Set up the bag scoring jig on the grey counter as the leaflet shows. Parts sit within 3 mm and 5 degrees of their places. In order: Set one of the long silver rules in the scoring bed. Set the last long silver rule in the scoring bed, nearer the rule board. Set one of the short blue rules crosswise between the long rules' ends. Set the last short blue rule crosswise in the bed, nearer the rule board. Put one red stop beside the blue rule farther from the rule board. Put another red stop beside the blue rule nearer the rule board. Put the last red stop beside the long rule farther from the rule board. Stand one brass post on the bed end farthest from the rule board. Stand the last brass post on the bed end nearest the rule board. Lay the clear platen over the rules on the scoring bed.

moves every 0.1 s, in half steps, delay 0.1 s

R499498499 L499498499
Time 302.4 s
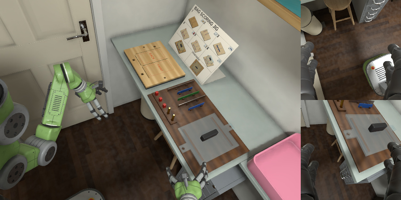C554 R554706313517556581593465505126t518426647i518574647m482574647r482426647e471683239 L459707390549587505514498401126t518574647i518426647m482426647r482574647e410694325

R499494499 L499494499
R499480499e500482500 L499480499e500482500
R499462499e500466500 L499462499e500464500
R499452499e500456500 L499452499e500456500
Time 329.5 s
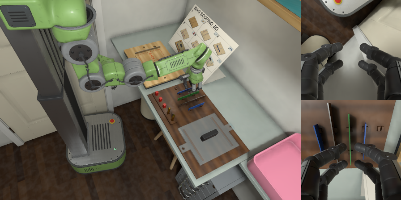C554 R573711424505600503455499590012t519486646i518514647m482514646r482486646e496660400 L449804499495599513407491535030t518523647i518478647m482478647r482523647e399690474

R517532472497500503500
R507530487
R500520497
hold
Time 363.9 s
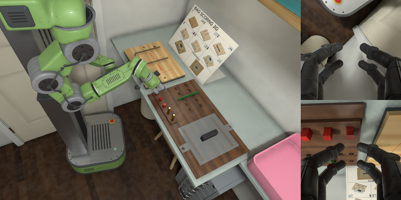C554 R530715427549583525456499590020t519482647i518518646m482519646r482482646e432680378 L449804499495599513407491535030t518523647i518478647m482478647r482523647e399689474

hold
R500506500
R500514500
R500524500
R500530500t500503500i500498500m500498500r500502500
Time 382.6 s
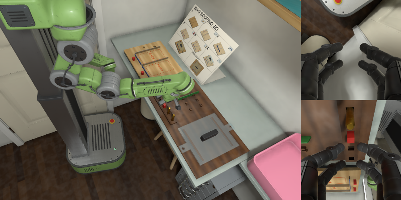C554 R536717409483593533410500456021t518482646i518519647m482518646r482482646e470669387 L449804499495599513407491535030t518523647i518478647m482478647r482523647e400689474

R499524501t500502500i500497500m500498500r500502500
R497520500500502500500t500504500i500495500m500496500r500504500
R499514499t500504500
Rt500504500i500495500m500496500r500504500
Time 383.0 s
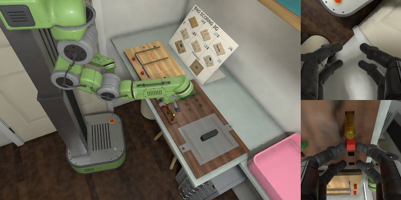C554 R536722409483593533410500456015t518484646i518515647m482516646r482484646e470672387 L449804499495599513407491535030t518523647i518478647m482478647r482523647e399689474

Rt500504500i500495500m500496500r500504500
Rt500499500i500500499m500496500r500504500
Ri500500499m500496500r500504500
Rm500496500r500504500
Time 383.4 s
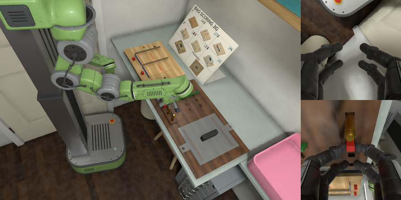C554 R536722409484593533410500456012t518485647i518514647m482511646r482488646e470672387 L449804499495599513407491535030t518523647i518478647m482478647r482523647e400689474

Rm500496500r500504500
Rm500496500r500505500
Rm500496500r500505500
Rt500508497i500489496m500489495r500511495
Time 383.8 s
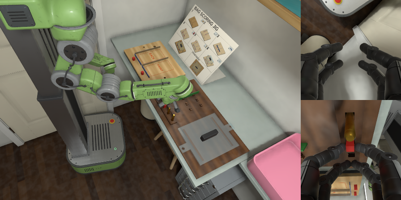C554 R536722409484593533410500456013t518485646i518514646m482507647r482493647e470672387 L449804499495599513407491535030t518523647i518478647m482478647r482523647e400689474

R499488501t500517493i500476489m500477487r500522487
R499474501t500523489i500468482m500469479r500531479
R497460511t500522489
R496452524
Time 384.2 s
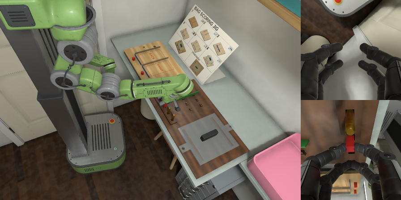C554 R536719409484593533410500456008t518487646i518511645m482505645r482495645e470671387 L449804499495599513407491535030t518523647i518478647m482478647r482523647e400689474

R493454547
R491462569
R490472591
R490480602
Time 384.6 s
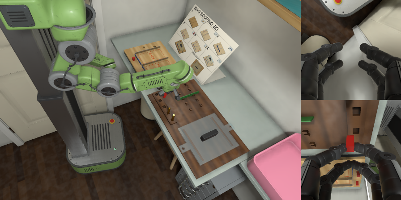C554 R534710421484593533410500456007t518488646i518511645m482505645r482495645e470666389 L449804499495599513407491535030t518523647i518478647m482478647r482523647e400689474

R490488608
R490494608
R490498608
R488498606
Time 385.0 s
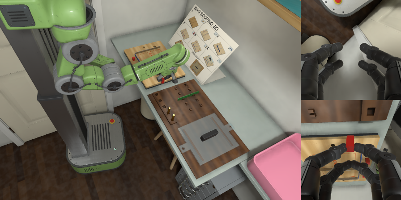C554 R532708444483593532410499456007t518488646i518511645m482505645r482495645e472665395 L449804499495599513407491535030t518523647i518478647m482478647r482523647e399689474

R488498606
R488500606
R490500608
R490498608
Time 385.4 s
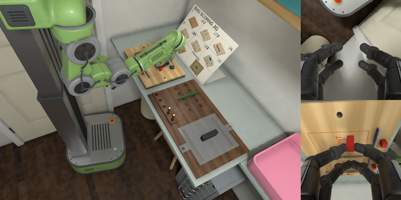C554 R530708467483593532410499456007t518488646i518511645m482505645r482495645e477665404 L449804499495599513407491535030t518523647i518478647m482478647r482523647e399689474

R490498608
R488498606
R488498606
R490498608
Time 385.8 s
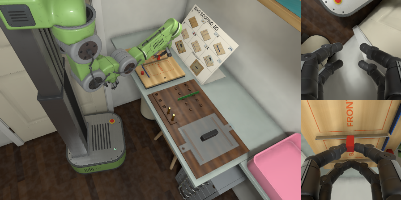C554 R527708491483593532410499456007t518488646i518511645m482505645r482495645e482662416 L449804499495599513407491535030t518523647i518478647m482478647r482523647e399689474

R490502608
R488504606
R490508602
R492512593503500497500
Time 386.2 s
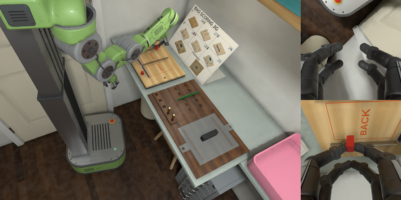C554 R525709514482593532410498456007t518488646i518511645m482505645r482495645e487656432 L449804499495599513407491535030t518523647i518478647m482478647r482523647e399689474

R492522574
R495528551
R499526524
R501520507
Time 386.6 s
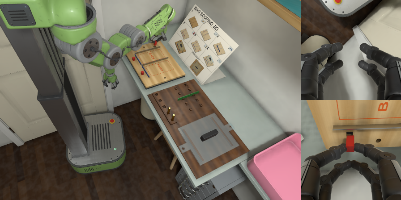C554 R523714529483593532410499455007t518488646i518511645m482505645r482495645e490650444 L449804499495599513407491535030t518523647i518478647m482478647r482523647e399688474

hold
R500502497
hold
hold
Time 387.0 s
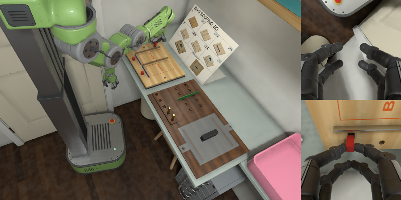C554 R524717529483593533410500456007t518488646i518511645m482505645r482495645e490650445 L449804499495599513407491535030t518523647i518478647m482478647r482523647e399688474

hold
hold
R499496496
hold
R499498496
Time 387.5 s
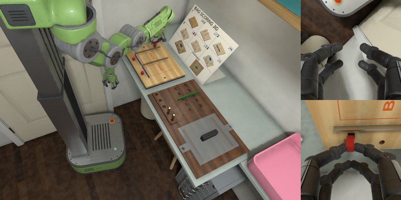C554 R524716529484593533410500456007t518488646i518511645m482505645r482495645e490650445 L449804499495599513407491535030t518523647i518478647m482478647r482523647e399688474

hold
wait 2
R497500497501500499500
R494502497504502496500
R494506497503502494500
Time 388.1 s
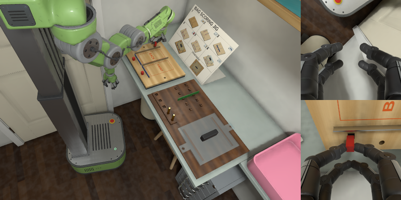C554 R524717529484593533410500456007t518488646i518511645m482505645r482495645e490651445 L449804499495599513407491535030t518523647i518478647m482478647r482523647e399688474

R496506496501502496500
R499506499
R499508499
R499508499
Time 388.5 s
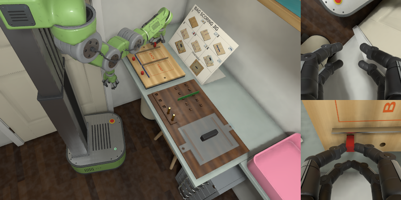C554 R523718529487593535410503457007t518488646i518511645m482505645r482495645e488654443 L449804499495599513407491535030t518523647i518478647m482478647r482523647e399688474

R499508496
R497506497
R499506499
R499506499
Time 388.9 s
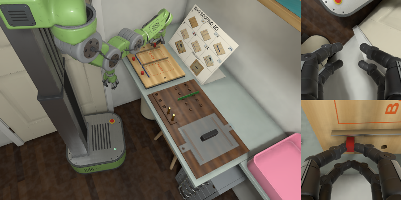C554 R523720529487593535410503457007t518488646i518511645m482505645r482495645e488654443 L449804499495599513407491535030t518523647i518478647m482478647r482523647e399688474

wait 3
Rt500517492i500476488m500477486r500523486
R499500496t500506498i500491497m500491496r500508496
Rt500499500i500501500m500501500r500499500
Rt500499500i500501500m500501500r500499500
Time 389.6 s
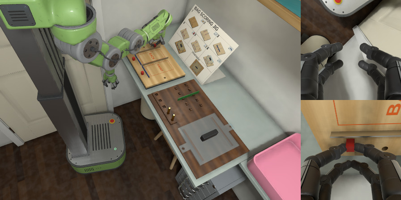C554 R523721529487593535410504457009t518487646i518512646m482506646r482494646e488654443 L449804499495599513407491535030t518523647i518478647m482478647r482523647e399688474

R499498499t500498500i500501500m500502500r500499500
R499494499t500498500i500502500m500502500r500499500
R499482499t500495500i500505500m500506500r500494500
R499470496t500495500i500505500m500509500r500490500
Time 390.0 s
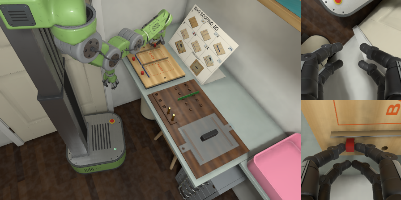C554 R523721529487593535410503457014t518484646i518514646m482509646r482492646e488654443 L449804499495599513407491535030t518523647i518478647m482478647r482523647e399688474

R501452493t500498500i500503500m500508500
R506440486t500501500m500506500r500494500
R515438473501502501500
R525446460
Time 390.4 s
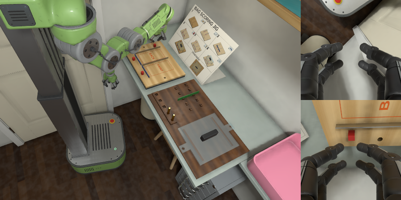C554 R524710527487593535410504457021t518481646i518518646m482517646r482483646e488652442 L449804499495599513407491535030t518523647i518478647m482478647r482523647e399688474

R538456444501504501500
R546464430501508501500
R550474417503510503500
R554484408503512503500
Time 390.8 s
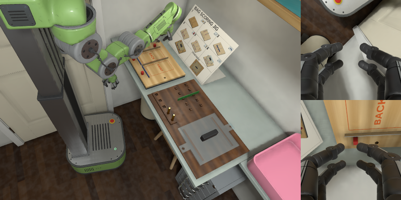C554 R533701515488592538408504462020t518482646i518518646m482518646r482482646e490653435 L449804499495599513407491535030t518523647i518478647m482478647r482523647e399688474

R553492400503512503500
R550496398506512503500
R544498395506512503500
R536500392503514503500m500500501r500499501
